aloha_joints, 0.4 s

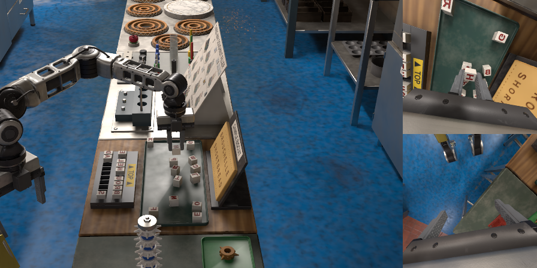R joints 112 14 -87 89 -68 98 -103, 403 -2 230, 0 0 -100, 0 100 0, 110. L joints 26 97 -33 81 96 -84 -57, 329 608 76, 0 2 -100, 70 72 2, 25. Torso joints 325. Base. Camera 1329 -547 1020, -53 68 -51, 78 62 2
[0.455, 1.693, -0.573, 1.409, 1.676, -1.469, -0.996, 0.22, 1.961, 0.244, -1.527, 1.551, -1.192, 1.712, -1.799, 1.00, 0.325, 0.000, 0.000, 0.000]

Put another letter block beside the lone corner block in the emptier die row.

[0.513, 1.876, -0.724, 1.876, 1.768, -1.310, -0.699, 0.00, 1.962, 0.244, -1.526, 1.550, -1.191, 1.713, -1.800, 1.00, 0.324, 0.000, 0.000, 0.000]
